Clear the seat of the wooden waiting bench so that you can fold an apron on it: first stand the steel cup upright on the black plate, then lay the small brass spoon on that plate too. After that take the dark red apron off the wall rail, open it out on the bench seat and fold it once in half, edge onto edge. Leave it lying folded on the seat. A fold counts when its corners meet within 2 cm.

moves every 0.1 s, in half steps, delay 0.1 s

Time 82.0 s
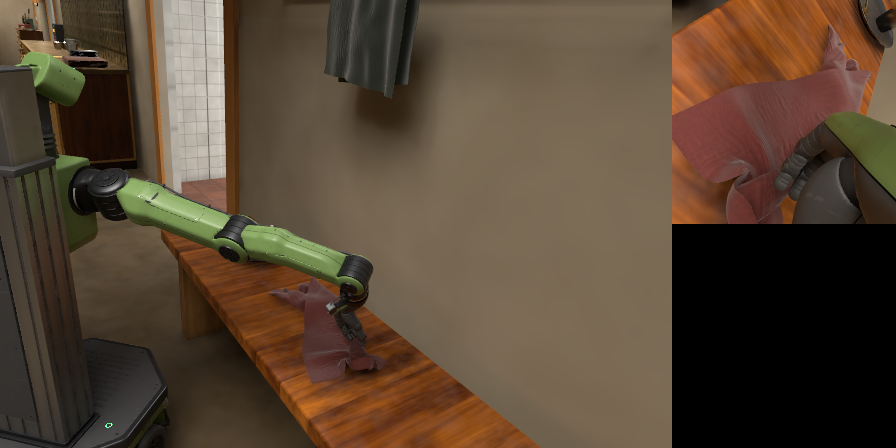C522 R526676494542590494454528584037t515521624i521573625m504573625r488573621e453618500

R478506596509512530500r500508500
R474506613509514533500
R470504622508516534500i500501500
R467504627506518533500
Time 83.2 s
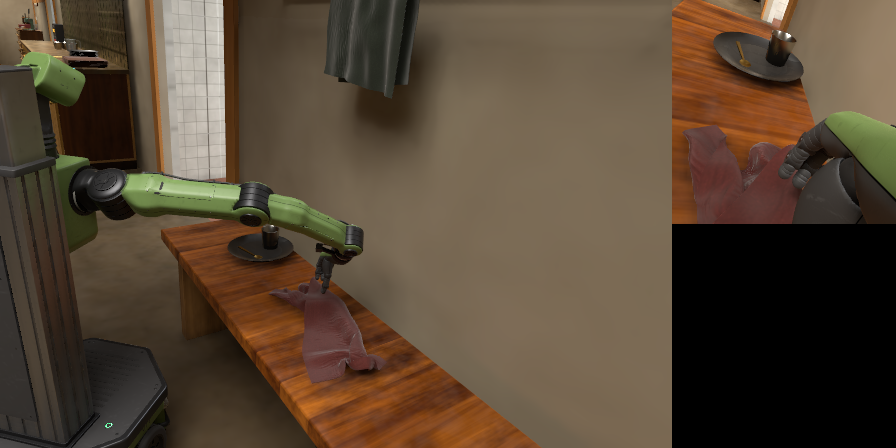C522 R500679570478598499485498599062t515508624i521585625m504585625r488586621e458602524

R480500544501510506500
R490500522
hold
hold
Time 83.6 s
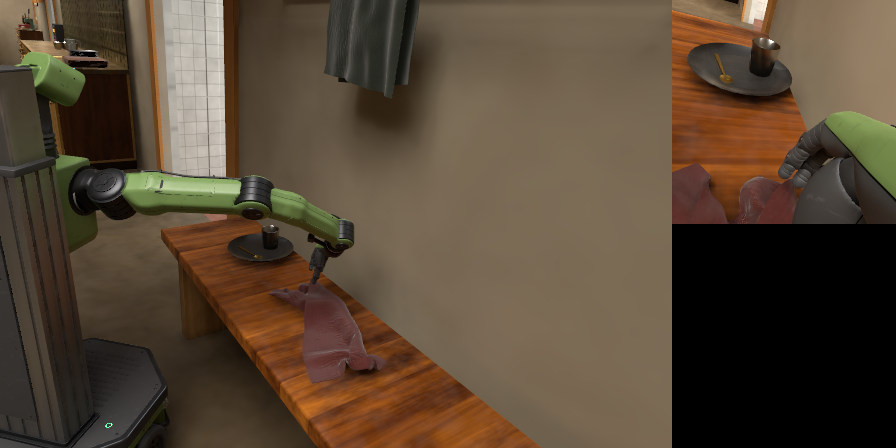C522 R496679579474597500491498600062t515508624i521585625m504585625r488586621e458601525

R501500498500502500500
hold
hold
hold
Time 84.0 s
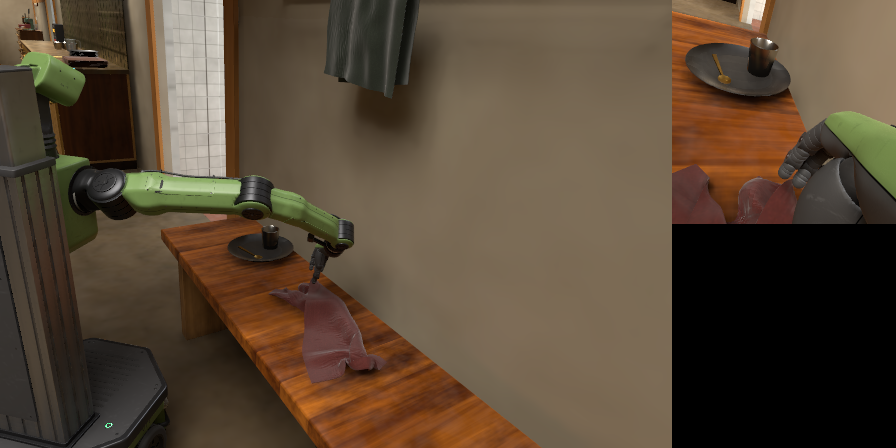C522 R497679579474597500492497600062t515508624i521585625m504585625r488586621e458601525

hold
hold
R498500499
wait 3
R503516499502502494500
R506534499501506488500
R508546498500508486500
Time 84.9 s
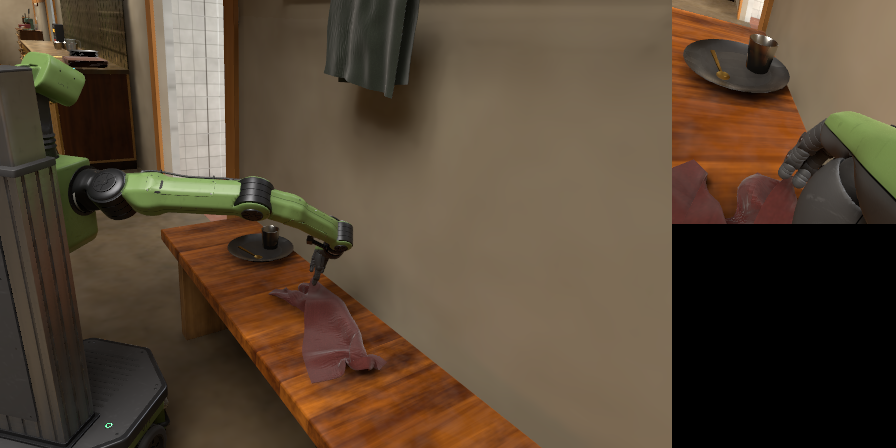C522 R497683579478597501494497600062t515508624i521585625m504585625r488586621e458602524

R508552498501510481500
R506552499501510481500
R503546499500510483500
R501534498500508486500
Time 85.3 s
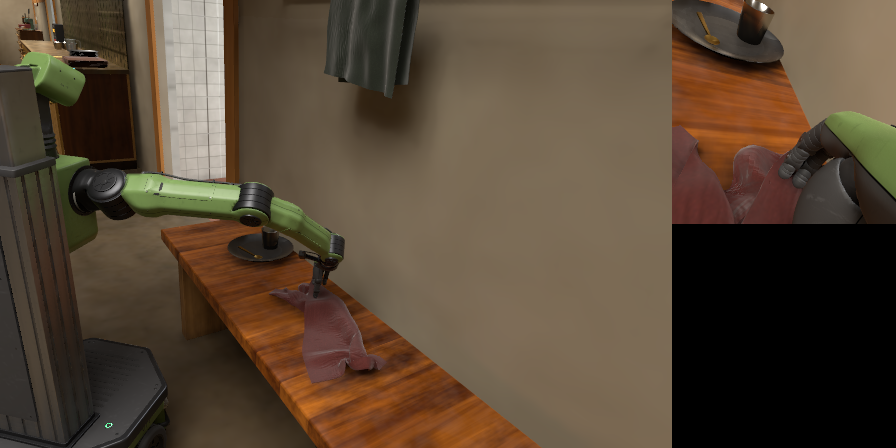C522 R499693579489599503500497600062t515508624i521585625m504585625r488586621e458604522

R500524500500504490500
R497518501498504492500
R497518501500504493500
hold
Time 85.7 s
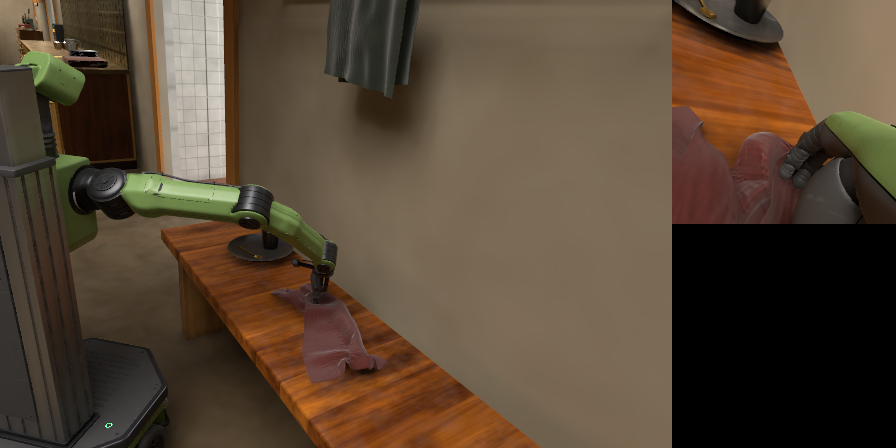C522 R499698579497600502504498600062t515508624i521585625m504585625r488586621e458605520

hold
Rt500500501
R500502500
hold
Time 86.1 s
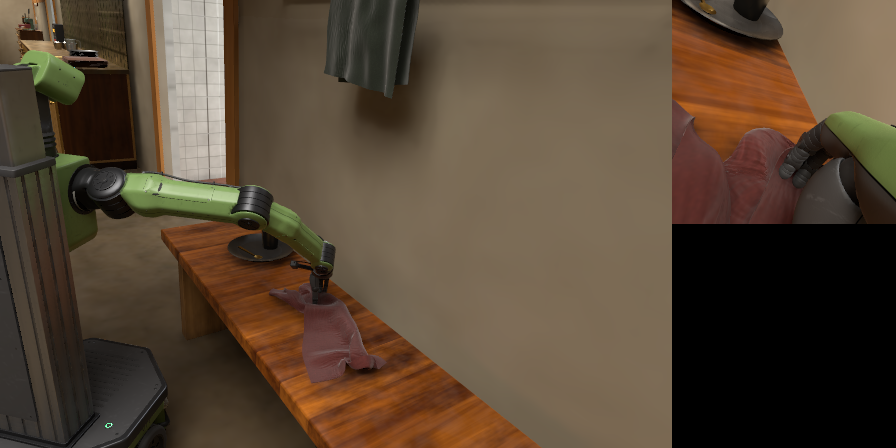C522 R499699579498600503504497600062t515509624i521585625m504585625r488586621e458605519

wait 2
Ri500499500r500497500
Rt500504500i500497500m500498500r500494500
Rt500509499i500494500m500497500
Rr500496500
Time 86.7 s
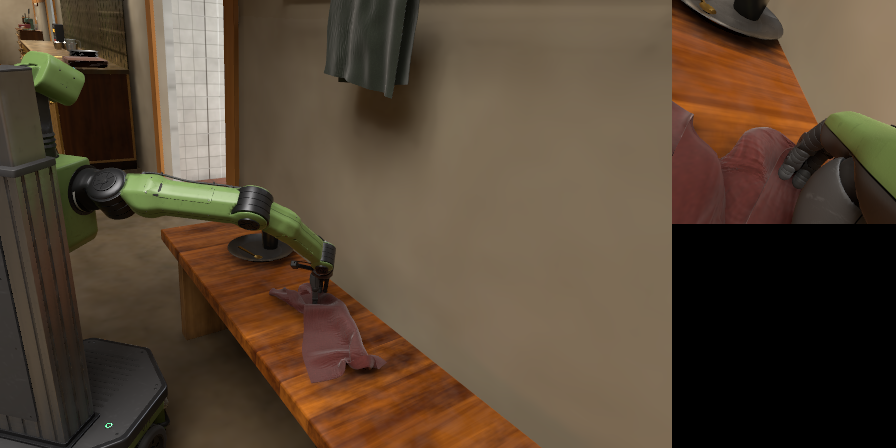C522 R499699579498600502504498600059t515510625i521583625m504584625r488582621e458606519

R500500500500500500500i500496500m500496500r500495500
Ri500497500m500496500r500494500
Rt500501500i500497500m500496500r500494500
Rt500508499i500493499m500495499r500495500
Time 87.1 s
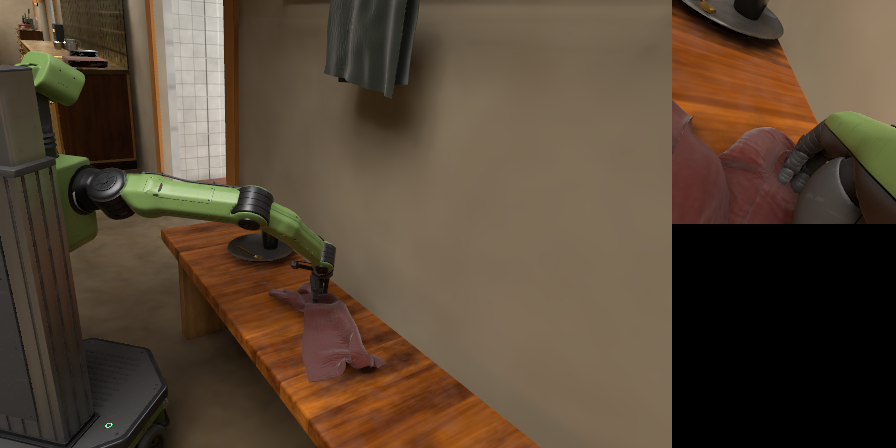C522 R499699579498600502504498600047t515516624i521578625m504580625r488577622e458606519

Rt501518497i500488498m500493499r500496500
Rt502524494i500485497m500491498r500496500
Rt502521495i500487498m500491499r500495500
Rt501513496i499491498m500492499r500494500
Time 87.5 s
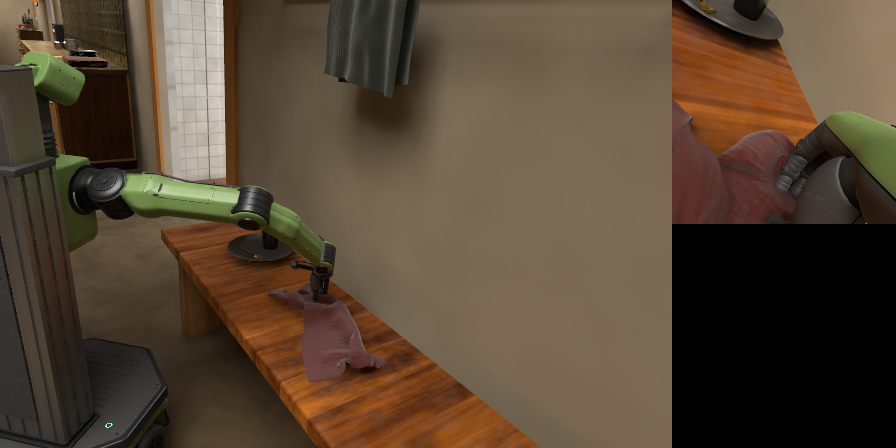C522 R499699579498600503504498600017t517536620i521564623m504571624r488572622e458606519

Rt500508498i499492499m500493499r500493500
Rt500508498i500492498m500493499r500494500
Rt500508498i500493499m500493499r500495500
Rt500509497i500493498m500493499r500495500
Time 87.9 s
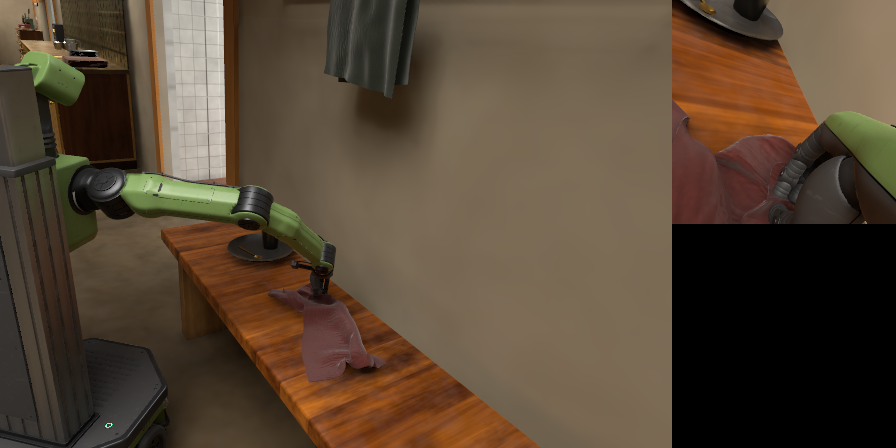C522 R499699579498600503504497600005t517542620i521559623m504564624r488564622e458606519

Rt500510497i500491498m500493499r500495500
Rt501511496r500496500
Rt501512496i499490497m501494498r500496500
Rt500513495i499489496m501493498r500496500
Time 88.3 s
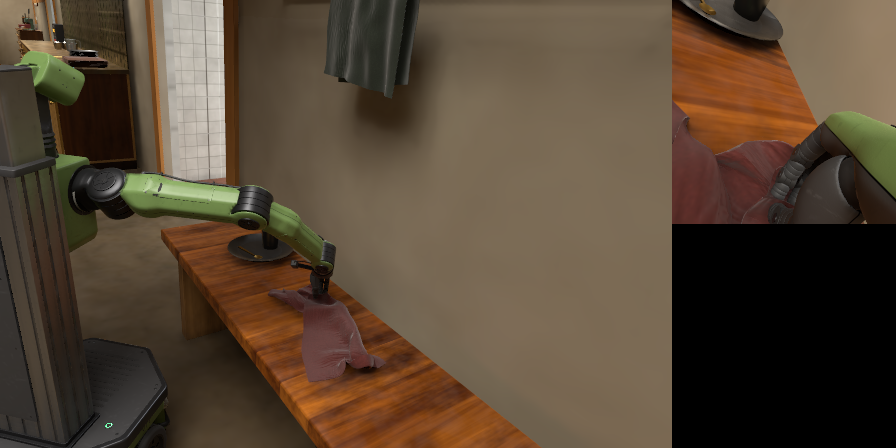C522 R499698579498600503504497600003t517542620i521558624m504561624r487559622e458606519

hold
Rt501514495m500493498r500497499
Ri499489496r500497499
Ri499488496m500493498
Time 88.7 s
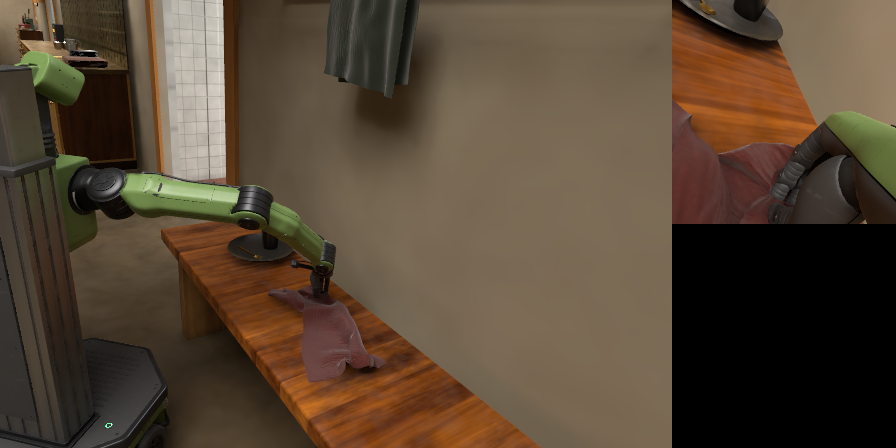C522 R499698579498600503504498600002t517542621i521558624m504560625r487557622e458606519

Rt501514494
Rt501515494i499487496r501497499
Ri499487495m501492497
Rt501516493r500497500
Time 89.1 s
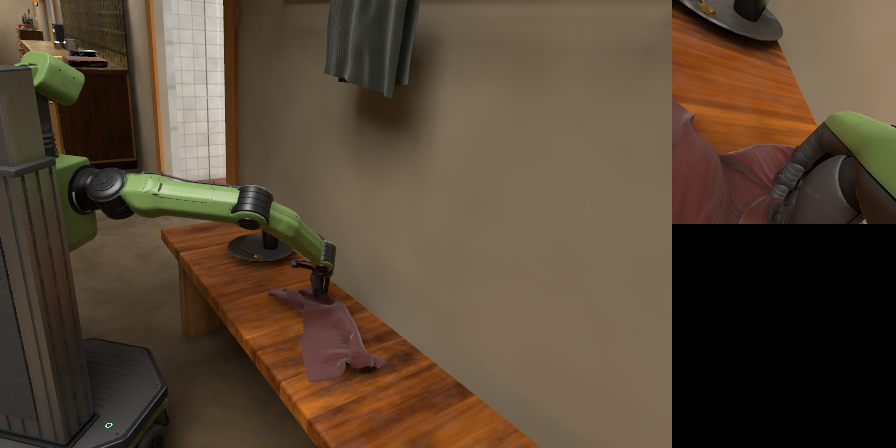C522 R499698579498600503504498600001t517542621i521557625m504559625r487556622e458606519

Ri499486495m501492497r500497500
hold
hold
Rt500517493m500492497r500497499
